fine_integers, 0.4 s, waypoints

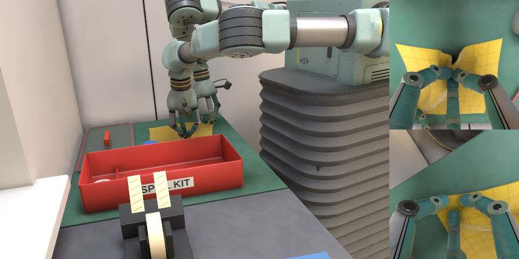R 268 -348 18, -8 16 -98, 94 33 -3, 19, tips 0 -18 147, 16 9 147, -15 9 147. L 429 -197 52, -3 -14 -99, 95 31 -7, 1, tips 0 5 147, 11 -6 145, -5 -6 147. Base. Camera 754 715 435, -34 -87 -36, -92 39 -7
26793,-34796,1752,-17287,-24281,-1173,1922,0,-1778,14666,1557,897,14656,-1472,868,14652,42886,-19710,5231,18068,24913,-1948,101,0,522,14651,1089,-596,14461,-549,-567,14729,0,0,0

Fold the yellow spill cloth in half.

26677,-34695,1593,-17370,-24236,-1158,1882,0,-1837,14665,1598,936,14686,-1570,558,14660,42255,-19659,3631,18068,24909,-1950,2326,0,2028,14649,1727,-977,14664,-1718,-1010,14624,-11,58,-1
